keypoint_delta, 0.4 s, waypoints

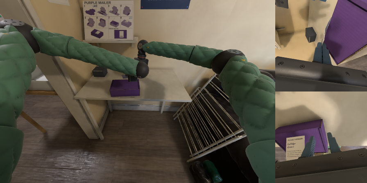R 15 364 712, -12 98 -18, 99 14 6, 35. L -78 327 613, -47 52 72, 3 82 -57, 0. Base. Camera 495, 0 62 78, 100 0 0

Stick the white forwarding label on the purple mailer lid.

R500500500 L500510500500497503500505498 B500500500
